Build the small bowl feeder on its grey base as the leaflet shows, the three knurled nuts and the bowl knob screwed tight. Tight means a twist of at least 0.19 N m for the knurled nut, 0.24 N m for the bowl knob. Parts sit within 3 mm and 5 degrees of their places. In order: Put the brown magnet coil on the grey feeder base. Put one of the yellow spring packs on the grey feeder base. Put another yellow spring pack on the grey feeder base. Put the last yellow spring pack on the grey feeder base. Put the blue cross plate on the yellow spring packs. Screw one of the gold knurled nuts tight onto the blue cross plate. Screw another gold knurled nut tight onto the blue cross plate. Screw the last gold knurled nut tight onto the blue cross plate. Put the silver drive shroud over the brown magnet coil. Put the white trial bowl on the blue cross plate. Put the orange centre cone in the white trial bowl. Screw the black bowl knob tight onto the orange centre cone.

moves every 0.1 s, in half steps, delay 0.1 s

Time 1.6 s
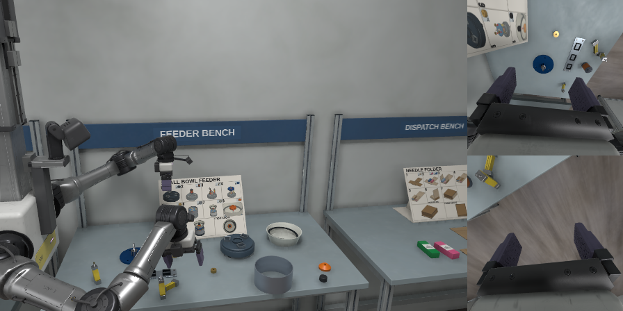C517 R465671509519597516598482489094e423659435 L431649621500600500517500401094e372639665

hold
L503496497
L509482490498502496500
L520458472497502489500
L532430453494504483500e523456472
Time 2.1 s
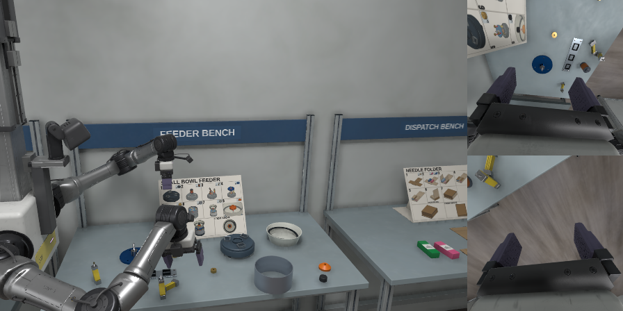C517 R464671509519597516598482489094e423659435 L432647620502600499516499401094e373638665

L537402436491506478500e530436459
L538378421490508472500e529420448
L532360404490510469500e530412435
L521346392490510466500e521402427
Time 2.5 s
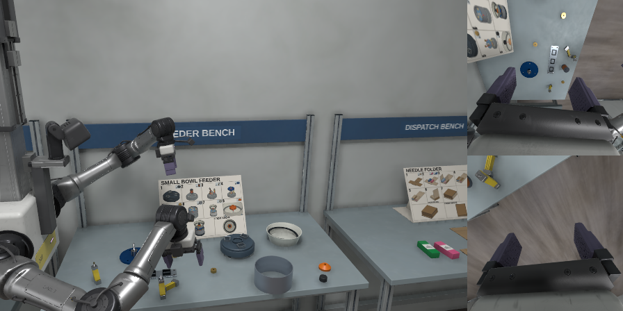C517 R465671509519597516598482489094e423659435 L440624605520598492510490401094e379626656

L508342382489510465500e510396422
L492346381490512466500e498398419
L481358385492512468500e488406418
L473376394493510472500e483418424
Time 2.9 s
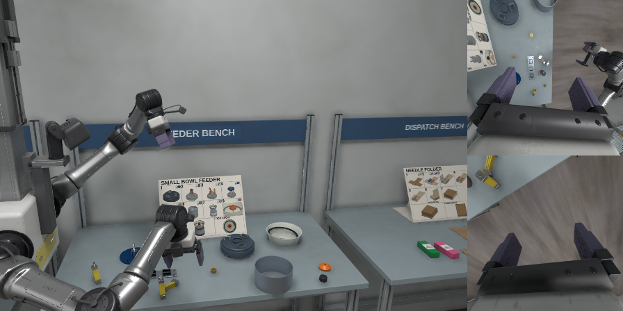C517 R465671509519597516598482489094e423659435 L440590580542589483498482402094e382604639

L469398406495508476500e480432433
L472424428495506482500e481450450
L480452454497504489500e486470468
L489478479500502494500
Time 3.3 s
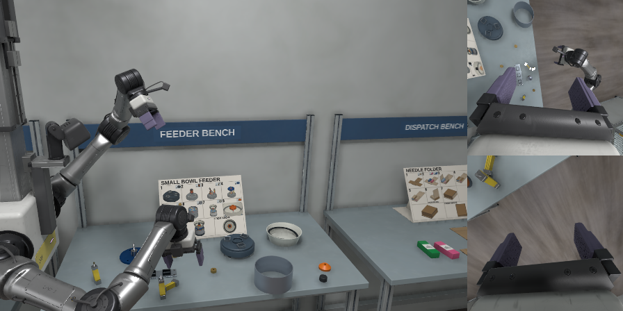C517 R465671509519597516598482489094e423659435 L434570561554581477490480403094e378589624

L498494493
hold
L500500500
hold
R499500501
R496500507501496501500
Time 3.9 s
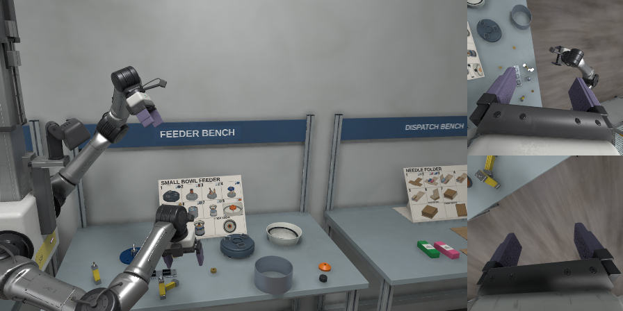C517 R464671509519597516598482489094e423659435 L434569560555580477489480403094e377587622

R491500516506490503500e500498500
R484498526510484504500e500496500
R475496536513478504500e501492501
R467496548517474505500e501492501
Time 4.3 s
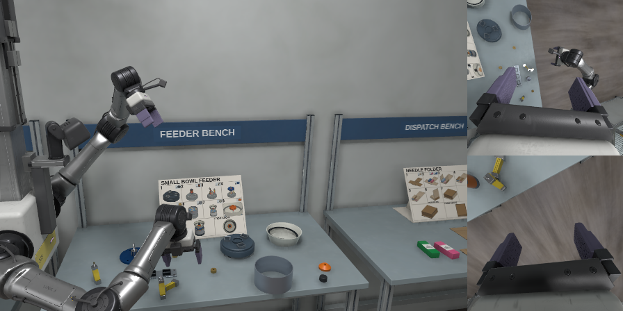C517 R463671512517596521599484495094e423659435 L434569560555580477489480403094e377586622

R457494555521468506500e503492506
R447490563526464510500e503488506
R436484569530460512500e503490506
R428478572534458513500e505486510
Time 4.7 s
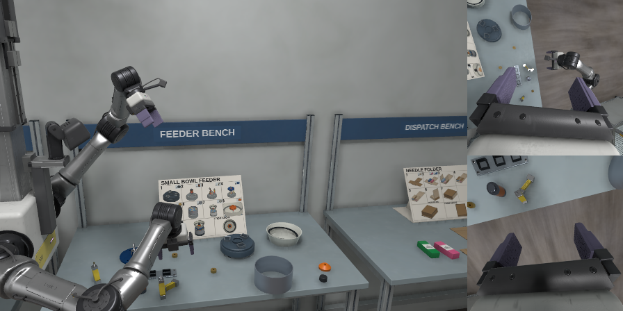C517 R453670524505592538598488516094e423657436 L434569560555580477489480403094e377587622

R419474575539458514500e503484506 Le500500500
R414466573543460518500e505482507
R409456569547464519500e504484504
R408448565549468521500e502484507 Le500498500
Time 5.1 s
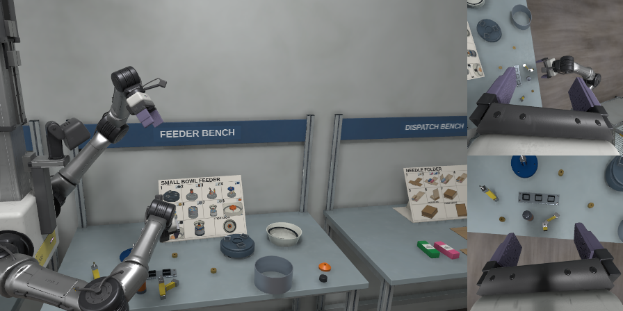C517 R436664540480578560590490542094e424653438 L434569560555580477489480403094e377587622

R410442562549474524500e503480508 Le500500503
R420440557549480526500e503484508
R431436551549488526500e503480511
R444438546545498528500e502478507
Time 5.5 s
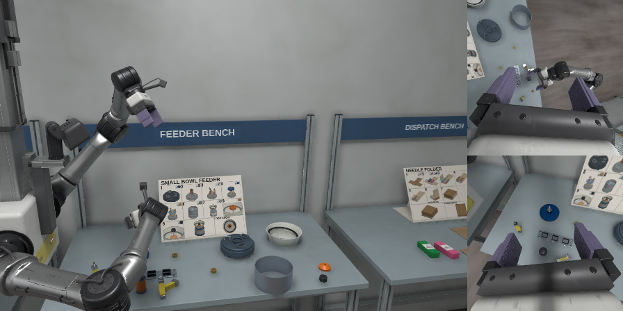C517 R417652554456547577582487555094e425649440 L434569560555580477489480403094e377587622

R458444543541508530500e500476506
R475454539534518528500e500478508
R490464537525526526500e502482510
R506480535517530526500e502482510
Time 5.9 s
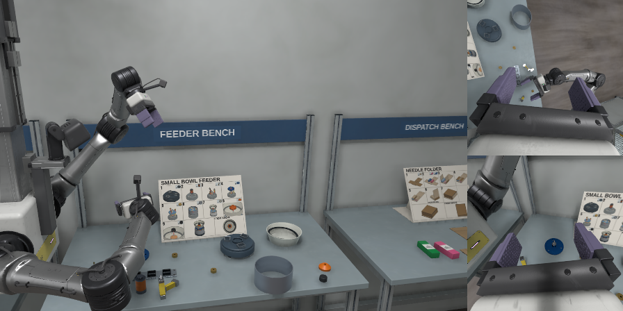C517 R408640563454513588587488547094e425644441 L434569560555580477489480403094e377587622

R515500531508536524500e500482508
R522518526496540519500e500480506
R526534519486540515500e499474507
R529548510479538514500e498474509
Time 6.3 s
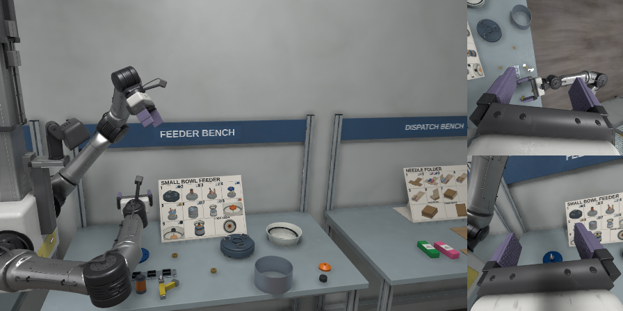C517 R410640570478502597597502522094e426639443 L434569560555580477489480403094e377587622

R526564502472536510500e499478504
R521572492466534507500e499480507
R518576484461530504500e498478509
R512576475459526503500e497478506
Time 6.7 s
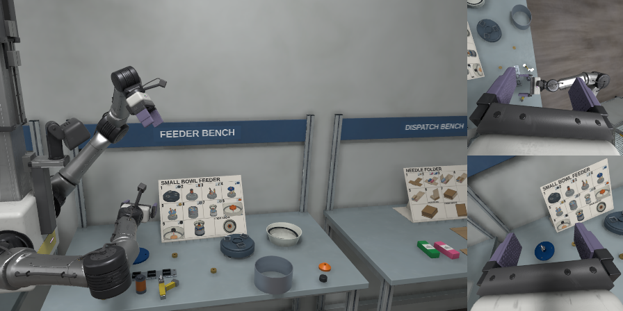C517 R416652571504520598599511494094e425635445 L434569560555580477489480403094e377586622

R507574469459522503500e497480506
R503568465459518503500e497482506
R499564463460512502500e497484506
R496554463465510500500e497484506
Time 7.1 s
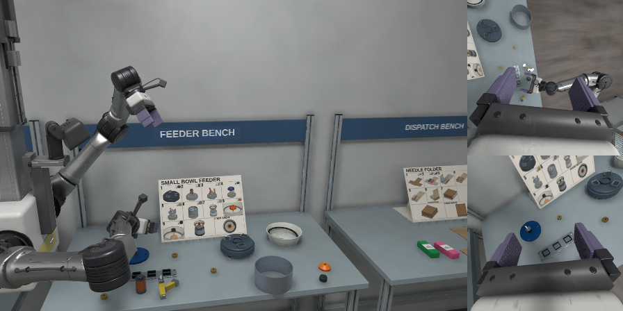C517 R418668564519548585596508474094e425631446 L434569560555580477489480403094e377587622

R496544466469508501500e499486504
R495536470476504502500e499492501
R496526478482502502500e499492501
R497516486487502499500e500494503
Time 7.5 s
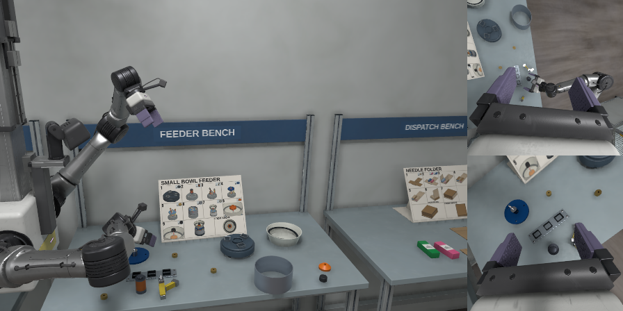C517 R417679557523566571595502468094e424629446 L434569560555580477489480403094e377587622

R498508493493502499500
hold
hold
R500510500
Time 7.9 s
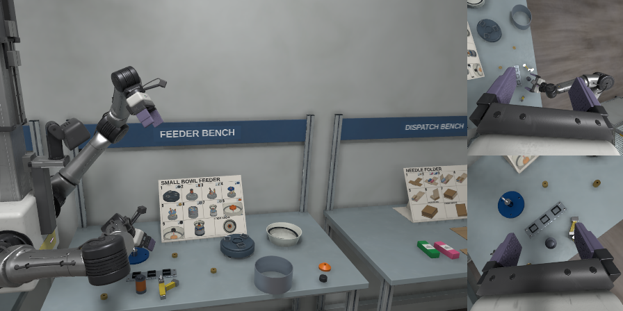C517 R417681555524571566594500467094e424628447 L434569560555580477489480403094e377587622

R500524500500500500470
R499544501
R499562501
R500578500
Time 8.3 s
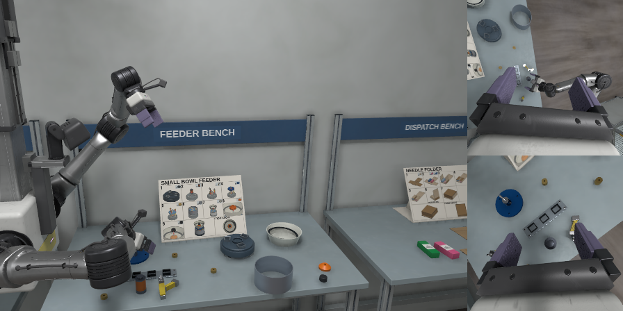C517 R417686555524571566594500467094e426633448 L434569560555580477489480403094e377587622

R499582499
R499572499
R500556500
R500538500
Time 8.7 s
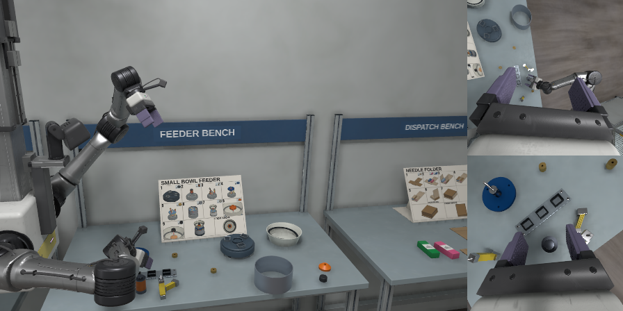C517 R416703555524571566594500467064e428647449 L434569560555580477489480403094e377587622

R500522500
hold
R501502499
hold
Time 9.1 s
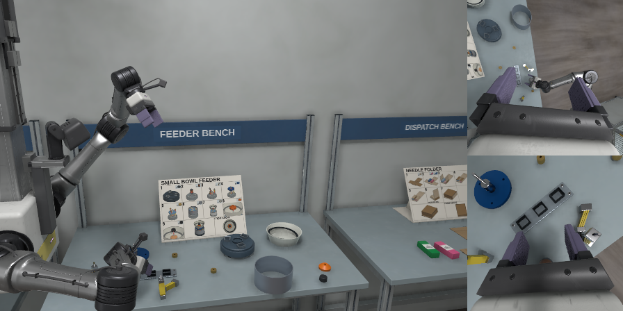C517 R416708555524571566594500467064e428652449 L434569560555580477489480403094e377587622

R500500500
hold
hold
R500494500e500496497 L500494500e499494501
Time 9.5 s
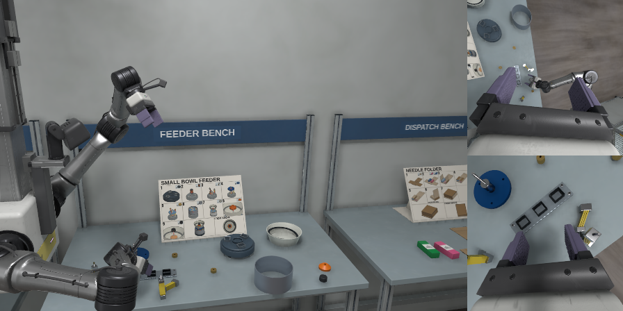C517 R416708555524571566594500467064e428652449 L434569560555580477489480403094e377587622

R500482500e500486497 L500482500e499482501
R500470500e500470497 L500468500e500470503
R500458500e499458499 L500458500e500460500
R500448500e500448497 L500450500e498454496
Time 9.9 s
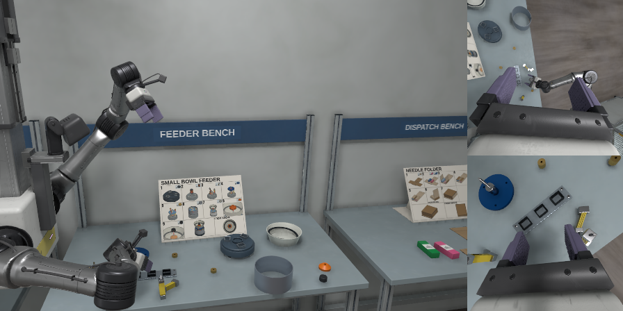C517 R416703555524571567594500467064e428648449 L434563560555580477489480403094e377583622

R500446500e500446497 L500446500e498452493
R500454500e499452499 L500452500e500456497
R500456500e499456499 L500456500e500458500
R500458500e499456499 L500458500e499458501
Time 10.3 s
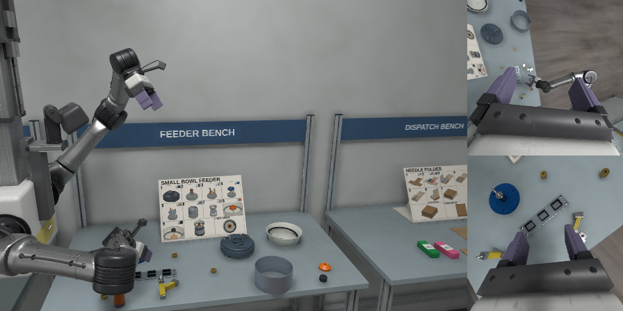C517 R416692555524571566594500467064e428637449 L434553560555580477489480403094e377573621

R500458500e499458499 L500458500e499458501
R500460500e499460499 L500460500e500460503
R500458500e499458499 L500458500e500458503
R500456500e499456499 L500456500e500458503
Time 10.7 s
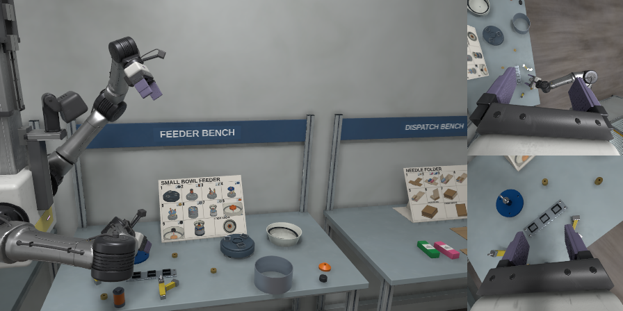C517 R416683555524571567594500467064e428628449 L434543560555580477489480403094e377563621

R500456500e499454499 L500456500e500456500
R500458500e499456499 L500458500e499458501
R500464500e500464500 L500464500e500462506
R500476500e500476500 L500476500e502470510
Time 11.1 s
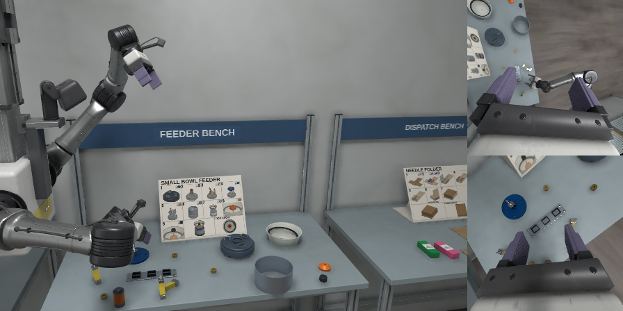C517 R416674555524571567594500467064e428619449 L433534560555580477489480403094e377554621

hold
hold
hold
hold
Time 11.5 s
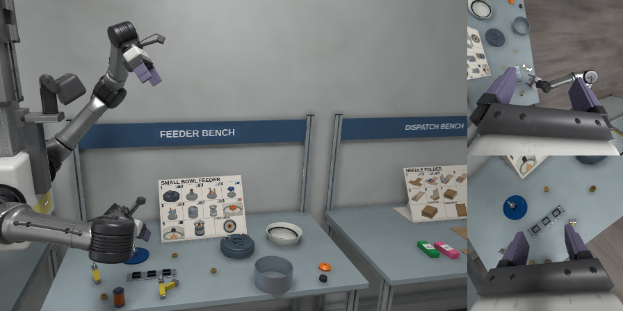C517 R416672555524571566594500467064e428616449 L434532560555580477489480403094e377550622

hold
R496510496
R493522490
R485542481501498501500
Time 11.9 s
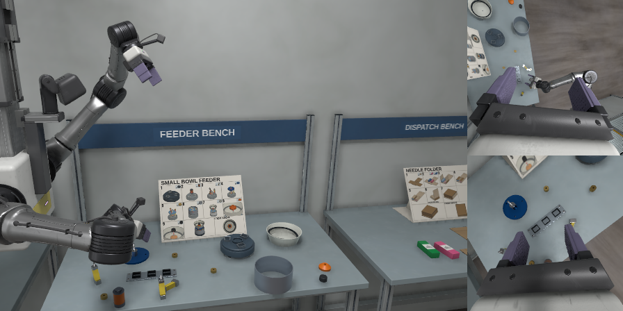C517 R416673554524571566594500467064e428616449 L434532560555580477489480403094e377550622

R481560474
R475578466500500500500
R470588462
R469590460
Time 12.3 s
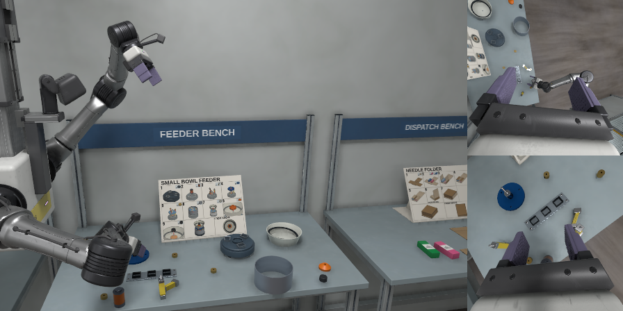C517 R411687548523571567594500467064e426628444 L434532560555580477489480403094e377550622

R472584463
R476570470
R482554475
R488536483
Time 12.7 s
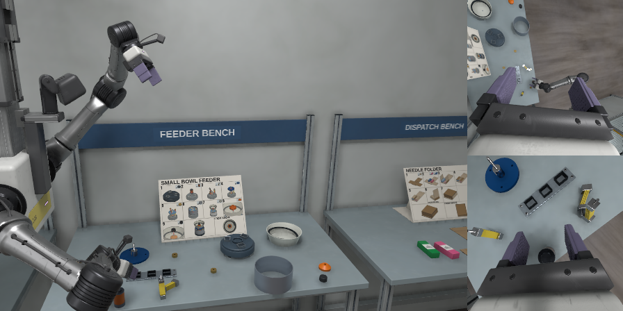C517 R405704541523571567594500467064e420643437 L434532560555580477489480403094e377550622

R494520492
R498508496
hold
R500500500
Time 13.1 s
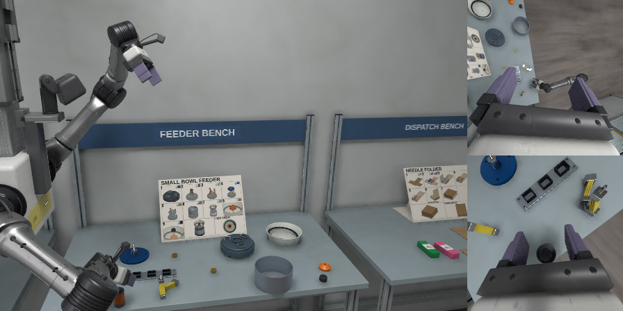C517 R404708539523571567594500467064e417647435 L434532560555580477489480403094e377550622

hold
hold
hold
R497496497500494500500
R494494495500486500500
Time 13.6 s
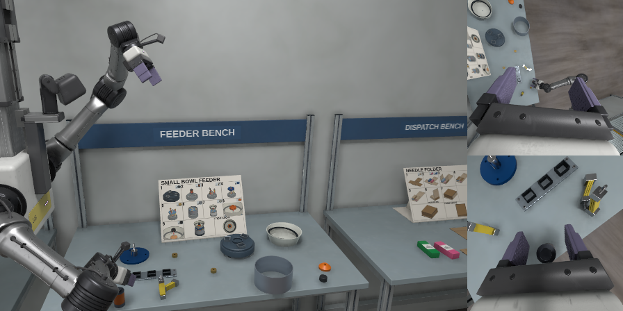C517 R404708539523571567594500467064e417647435 L434532560555580477489480403094e377550622

R490496491500478500500
R485500489500472500500
R485502489500472500500
R488504489500478500500
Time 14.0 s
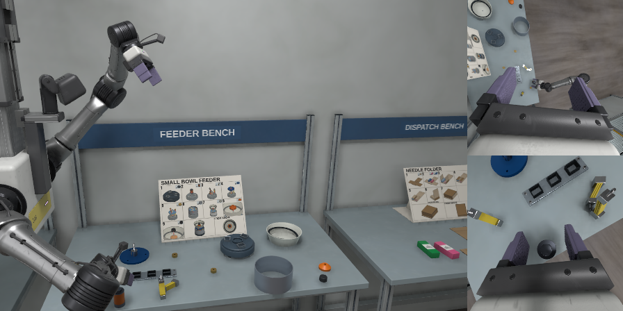C517 R402708537513571570598500482064e419641434 L434532560555580477489480403094e377550622

R493504493500486500500
hold
hold
R501508501
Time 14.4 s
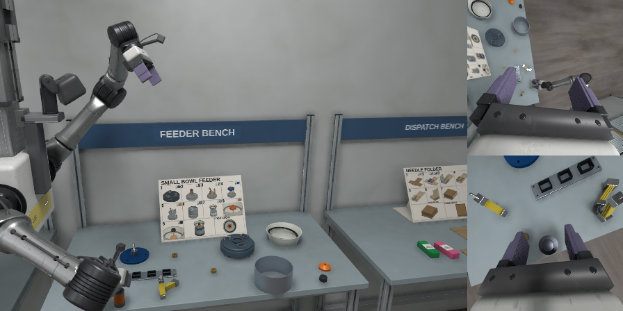C517 R400708536505571571600500493064e420637434 L434532560555580477489480403094e377550622

R501520501
R499536501
R499546501
R500546500
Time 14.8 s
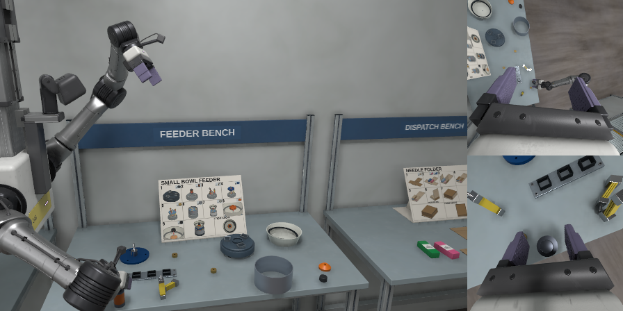C517 R400713536505571571600500493064e419641435 L434532560555580477489480403094e377550622

R500540500
R500530500
R500520500499500501460
R501510499500502500460
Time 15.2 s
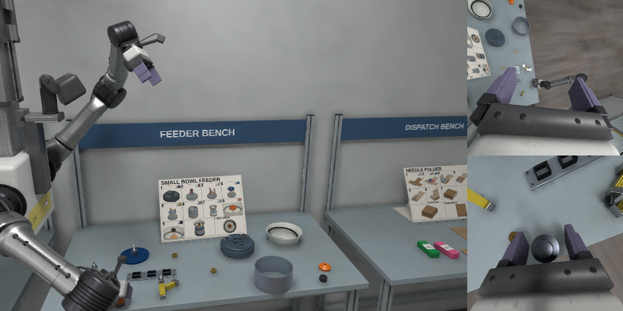C517 R400721536505571571600500493064e417647436 L434532560555580477489480403094e377550622

R501504499500502500460
hold
hold
R500500500500500500460
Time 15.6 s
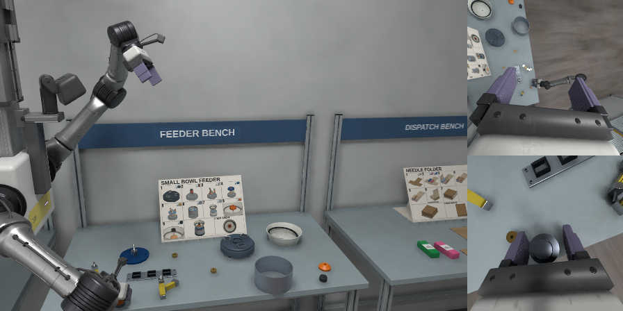C517 R400723536505571570600500492054e417648436 L434532560555580477489480403094e377550622

R500500500500498500460
R500500500500500500490
R500500500500500500490
R500500500500500500490
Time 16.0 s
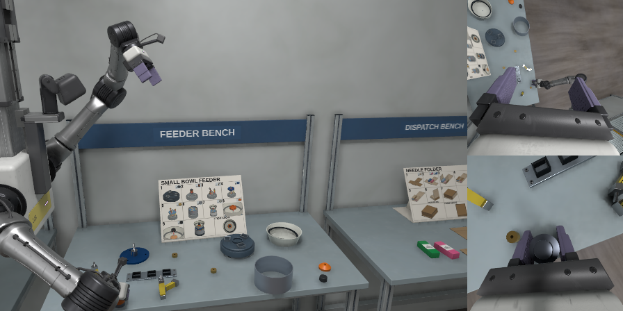C517 R401723536505571570600500492039e417648436 L434532560555580477489480403094e377550622

hold
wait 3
R500488500
R500472500
R500442500
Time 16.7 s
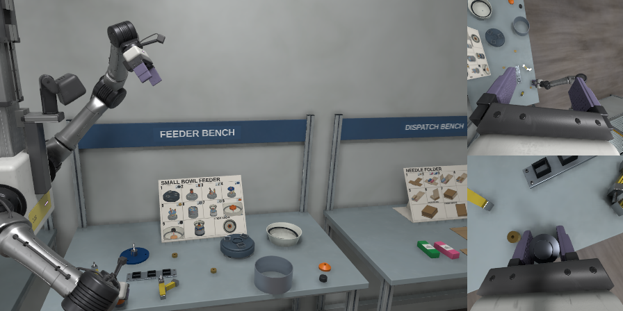C517 R400721536505571570600500492039e417648436 L433532560555580477489480403094e377550622

R501412499e514440488
R503392500e517422491
R501390501
R501412501
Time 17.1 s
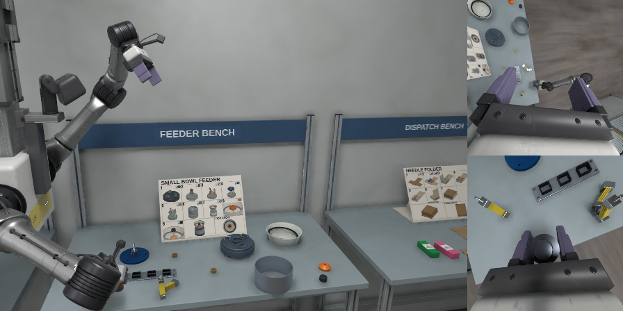C517 R400702536505571570600500492039e420636434 L434532560555580477489480403094e377550622

R500440500
R500470500
hold
hold
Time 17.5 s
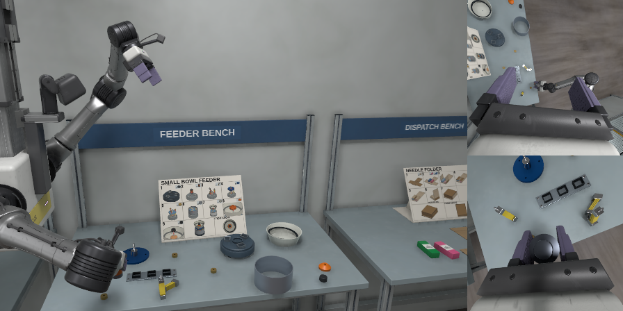C517 R400692536505571570600500492039e422624433 L434532560555580477489480403094e377550622

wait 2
B503500503
B513500510
B527500521
B541501532
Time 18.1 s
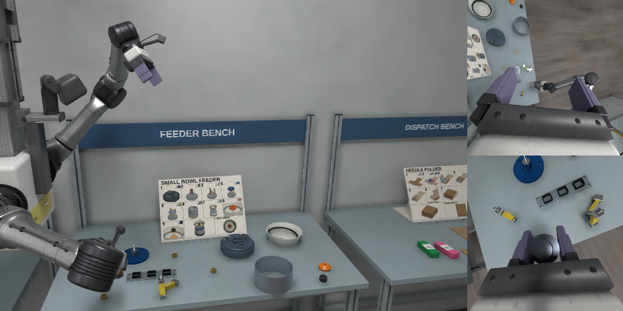C517 R401692537504571570600500494039e425624435 L435532561555581478490480403094e378550623

B552500540
B558497545
B560495547
B558494546
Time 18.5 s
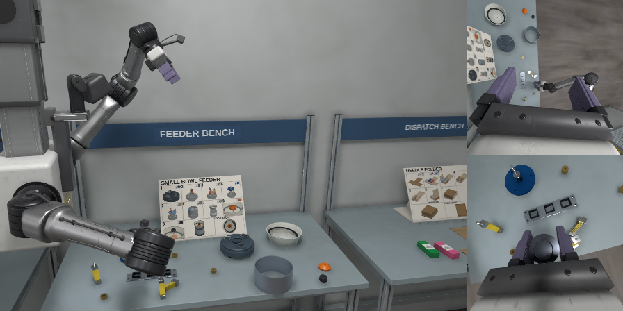C517 R421692550496571571600500505039e456624451 L451532578557580484501480402094e387550633

B553493542
B544492536
B532493527
B518496515
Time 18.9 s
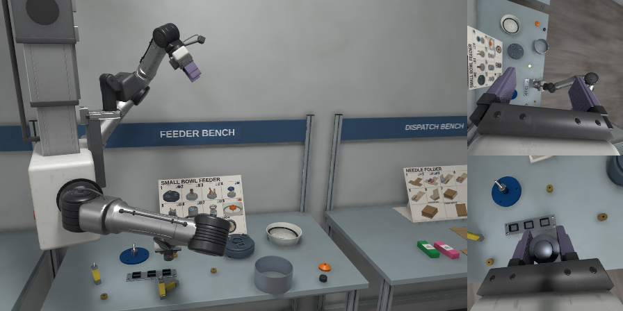C517 R443692565487571570598500518039e489624471 L468532597559580492514480403094e398550642

hold
hold
hold
hold
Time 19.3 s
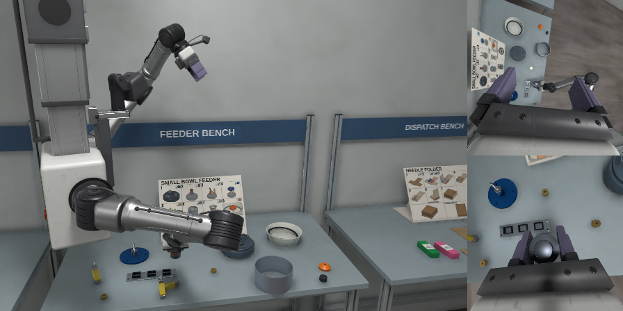C517 R446692568485571569598500520039e495624476 L471532600559580493516480403094e399550644

hold
hold
hold
R509498508500504500500
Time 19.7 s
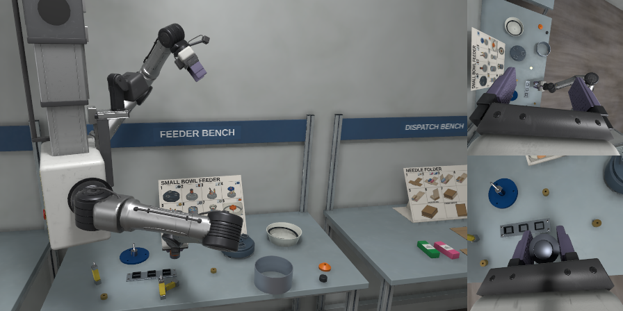C517 R446692568486571569598500520039e495624475 L471532600559580493516480403094e399550644

R521500519500510500500
R537504534500516500500
R550508549500522500500
R566510564500530500500
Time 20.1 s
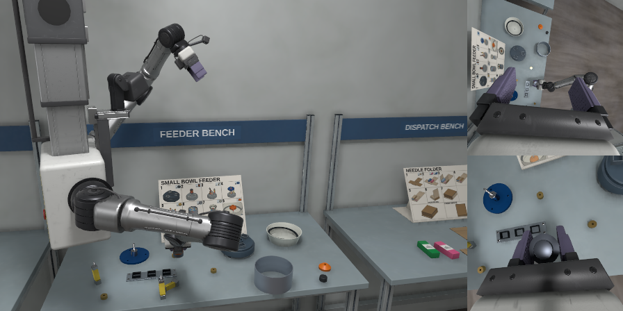C517 R450693572490571570599500513039e495625478 L471532600559580493516480403094e399550644

R577512573500536500500
R581512575500538500500
R582512576501538499500
R582512576501538499500
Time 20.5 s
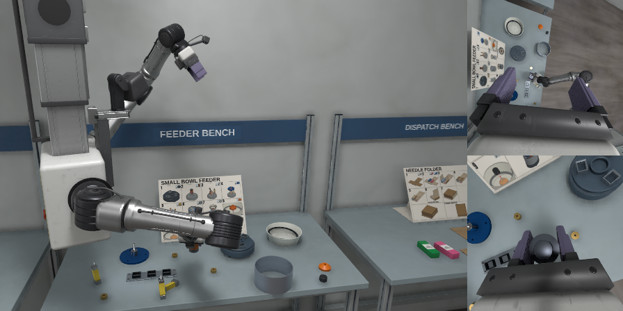C517 R466696587508571570599501489039e495630488 L471532600559580493516480403094e399550644

R581512577500540500500
R582512576500540500500
R582510576499538499500
R581510575499538499500
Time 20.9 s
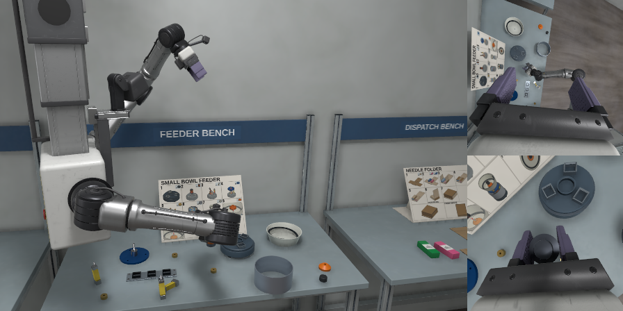C517 R483699604527571565592501461039e494635502 L471532600559580493516480403094e399550644

R579510573501538499500
R575512569501536499500
R569512564500532500500
R557512553500528500500
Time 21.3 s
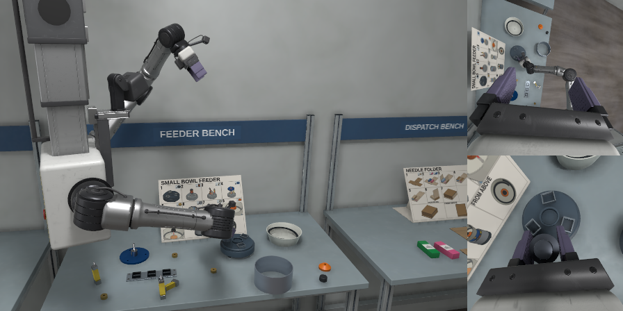C517 R500702620544571555578500437039e489639519 L471532600559580493516480403094e399550644

R544508541501522499500
R528504526499514499500
R518500513499508499500
R509498505
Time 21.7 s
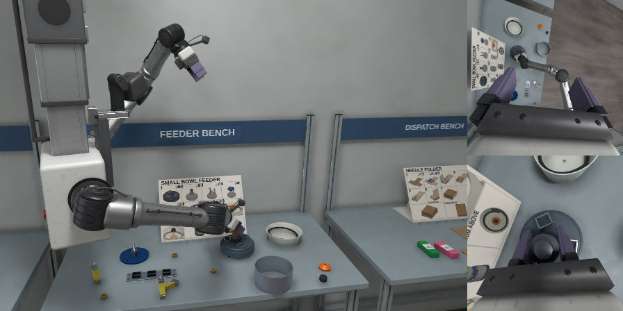C517 R510705629553571547566500425039e483642532 L471532600559580493516480403094e399550644

R504498501
hold
hold
hold
hold
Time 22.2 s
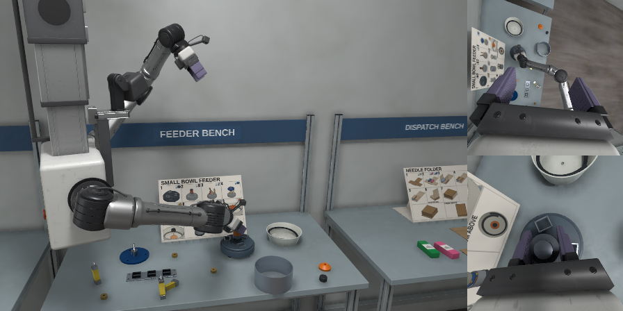C517 R511705630554571546565500424039e482642533 L471532600559580493516480403094e399550644

R500502500
R501508501
R501514501
R501516501
R500518500
